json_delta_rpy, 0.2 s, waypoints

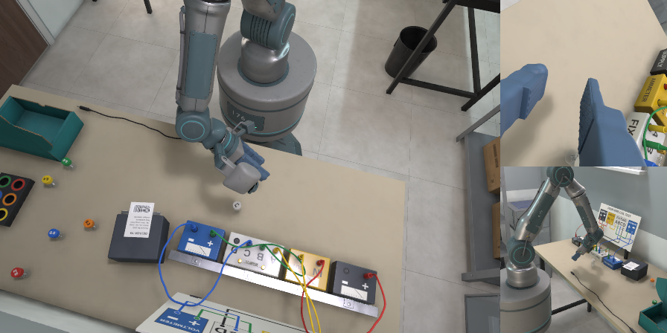R 398 169 92, -12 69 -72, 73 55 41, 38. Base. Camera 712 258 830, -39 -16 -91, -45 89 4

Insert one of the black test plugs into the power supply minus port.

{"arm": {"position": {"x": -17.2, "y": -26.0, "z": -7.1}, "rotation": {"roll": 4.7, "pitch": 7.2, "yaw": -5.0}}, "base": {"forward": 0.0, "left": 0.1, "turn_left": 0.0}}
